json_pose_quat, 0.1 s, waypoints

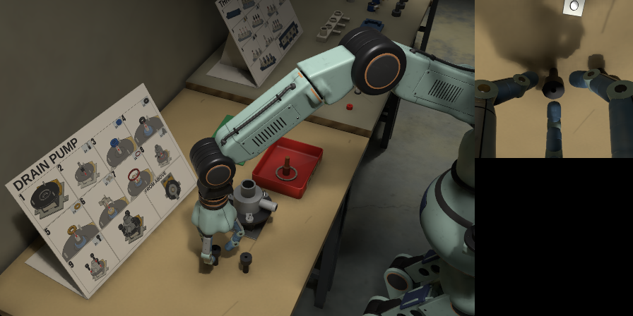R 389 486 55, 0 0 -100, -97 23 0, 40, tips 0 -28 146, 25 14 146, -24 14 147. Base. Camera -73 1094 976, 42 -63 -65, -83 -56 1
{"arm": {"position": [0.389, 0.486, 0.055], "rotation": [0.000, 0.622, -0.783, 0.003], "gripper": 0.040, "thumb": [0.000, -0.028, 0.146], "index": [0.025, 0.014, 0.146], "middle": [-0.024, 0.014, 0.147]}, "base": [0.000, 0.000, 0.000]}

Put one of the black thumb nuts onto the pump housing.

{"arm": {"position": [0.389, 0.486, 0.049], "rotation": [0.001, 0.621, -0.784, 0.003], "gripper": 0.035, "thumb": [0.000, -0.027, 0.146], "index": [0.024, 0.013, 0.146], "middle": [-0.022, 0.012, 0.146]}}
